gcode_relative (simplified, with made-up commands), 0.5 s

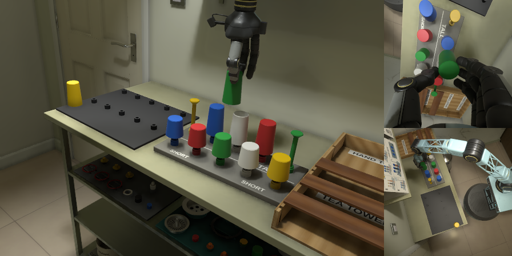R 765 -393 271, 4 2 -100, 93 36 4, 41, tips 0 -31 176, 30 27 178, 0 32 178, -30 26 177. Camera -3 -940 540, 65 61 -44, 70 -71 6

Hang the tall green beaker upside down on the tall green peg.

G91 G1 X11.2 Y-121.8 Z-0.7 A0.0 B-0.3 C-7.5 S25.6
M100 (thumb) 0.0 -1.9 1.0
M100 (index) 0.0 1.6 0.1
